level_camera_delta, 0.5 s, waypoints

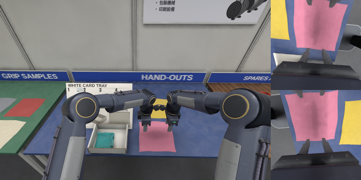R 195 620 463, 0 100 0, 0 0 100, 43. L 56 621 463, 0 100 0, 0 0 -100, 42. Base. Camera 1512, 0 61 80, 100 0 0

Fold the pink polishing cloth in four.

R504576495501501500500 L502577498500501500500 B500500500
